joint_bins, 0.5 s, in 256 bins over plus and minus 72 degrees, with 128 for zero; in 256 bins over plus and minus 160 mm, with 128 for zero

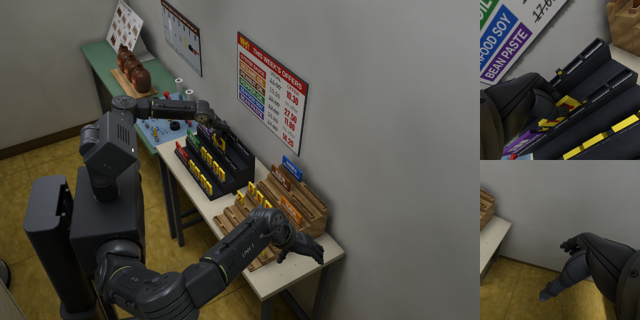R joints -29 134 41 109 97 -56 54, 528 -226 406, 0 0 -100, 100 0 0, 81, tips 13 -10 103, 18 89 104, 3 90 105, -11 90 102, -24 88 86. L joints 114 95 -124 96 70 -51 30, 445 558 169, -8 -2 -100, -93 -36 8, 0, tips 13 -30 105, 14 -47 106, 5 -37 58, -8 -35 52, -18 -33 47. Torso joints 742. Base. Camera 251 -849 1344, 14 73 -67, 98 -19 0

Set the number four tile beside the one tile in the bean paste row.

128 128 128 128 128 128 128 255 128 128 128 128 128 128 128 128 128 128 128 128 128 128 128 126 127 126 127 127 132 129 0 127 129 129 128 128 128 128 128 128 128 128 128 128 128 128 128 128 128 128
